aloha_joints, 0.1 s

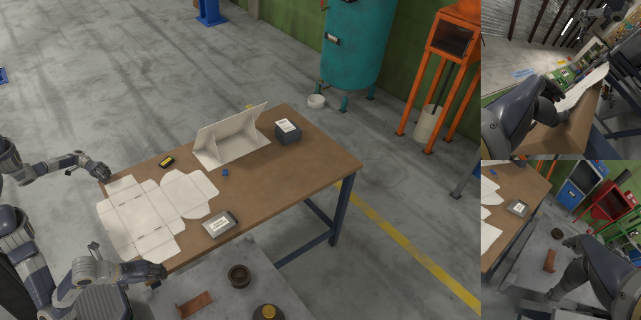R joints 81 49 -30 104 55 -101 -14, 399 -492 1070, 12 -1 -99, 99 -9 12, 96, tips 15 -19 120, 21 109 123, 4 112 122, -13 113 118, -28 110 98. L joints 86 37 -78 49 127 -97 -121, 398 299 829, 36 -71 -60, -17 58 -79, 26, tips 15 -25 124, 21 -66 126, 4 -66 125, -12 -67 122, -28 -69 109. Torso joints 604. Base. Camera 419 -1184 2186, 34 64 -69, 86 -50 -4
[1.498, 0.643, -1.363, 0.853, 2.217, -1.698, -2.111, 0.27, 0.015, -0.025, 0.124, 0.021, -0.066, 0.126, 0.004, -0.066, 0.125, -0.012, -0.067, 0.122, -0.028, -0.069, 0.109, 1.419, 0.863, -0.526, 1.810, 0.959, -1.756, -0.245, 1.00, 0.015, -0.019, 0.120, 0.021, 0.109, 0.123, 0.004, 0.112, 0.122, -0.013, 0.113, 0.118, -0.028, 0.110, 0.098, 0.604, 0.000, 0.000, 0.000]

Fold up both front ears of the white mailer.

[1.561, 0.684, -1.390, 0.908, 2.244, -1.721, -2.061, 0.28, 0.015, -0.026, 0.125, 0.021, -0.066, 0.126, 0.004, -0.066, 0.125, -0.012, -0.067, 0.122, -0.028, -0.068, 0.109, 1.420, 0.863, -0.526, 1.810, 0.960, -1.756, -0.246, 1.00, 0.015, -0.019, 0.120, 0.021, 0.113, 0.120, 0.004, 0.112, 0.122, -0.012, 0.112, 0.119, -0.028, 0.109, 0.099, 0.604, 0.000, 0.000, 0.000]
